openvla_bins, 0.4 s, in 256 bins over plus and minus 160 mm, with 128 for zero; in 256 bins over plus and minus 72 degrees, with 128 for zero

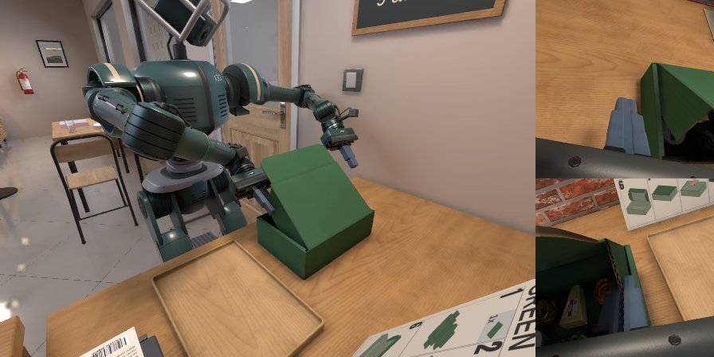R 11 74 613, 56 66 -50, -81 29 -51, 2. L 267 -46 781, 36 87 -34, -86 17 -47, 0. Base. Camera 1235, -2 -92 -40

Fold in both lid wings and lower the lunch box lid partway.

128 128 128 128 128 128 0 157 133 93 165 112 145 0 128 128 128
